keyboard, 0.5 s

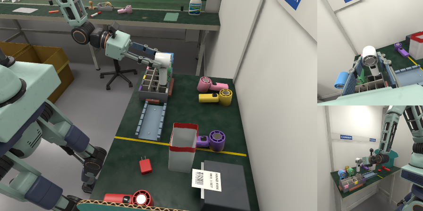R -10 359 607, 94 31 -16, -18 6 -98, 50. Base. Camera 1362, -1 71 71, 100 1 0

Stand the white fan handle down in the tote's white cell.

> a2 f11 w3 k2 q1 x10
